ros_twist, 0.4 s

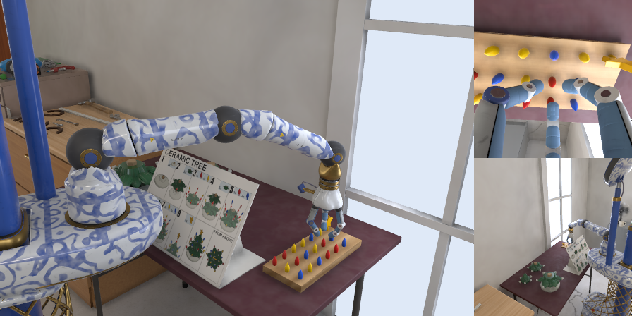R 697 -90 815, 0 1 -100, 100 -5 0, 30, tips 0 -23 146, 20 11 146, -20 11 146. Base. Camera -10 -1055 1514, 37 85 -37, 92 -39 1

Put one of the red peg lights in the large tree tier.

twist: {linear: {x: 0.000, y: -0.006, z: -0.011}, angular: {x: 0.00, y: 0.00, z: 0.00}}
gripper: {position: 0.030}
thumb: {thumb_x: 0.000, thumb_y: 0.000, thumb_z: 0.000}
index: {index_x: 0.000, index_y: 0.000, index_z: 0.000}
middle: {middle_x: 0.000, middle_y: 0.000, middle_z: 0.000}
cmd_vel: {linear: {x: 0.000, y: 0.000}, angular: {z: 0.000}}
